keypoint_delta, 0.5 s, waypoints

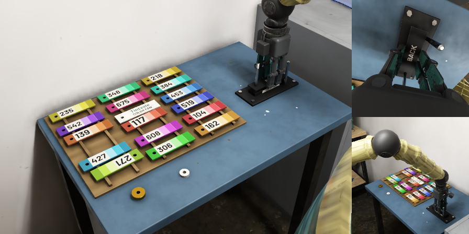R 253 674 989, 0 100 -1, 56 -1 -83, 35. Base. Camera 1500, -2 64 77, 100 3 0

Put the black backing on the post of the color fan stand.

R500510499503501495495501504 B500500500
